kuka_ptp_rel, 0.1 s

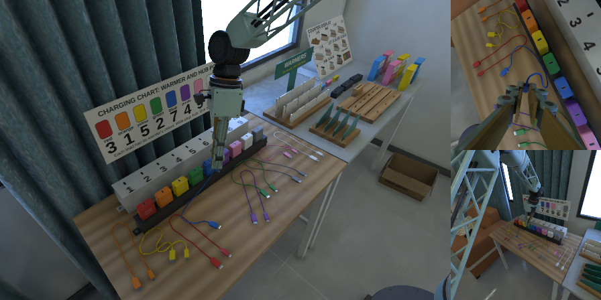R joints -15 45 87 24 53 -56, 829 327 166, -12 30 -95, 81 -52 -26, 11. Torso joints 90. Camera 370 715 744, 55 -51 -66, -69 -72 -2

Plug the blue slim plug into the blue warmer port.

PTP_REL {A1 1.22, A2 -0.23, A3 1.20, A4 3.84, A5 -0.96, A6 -7.03}
GRIP(0.0)
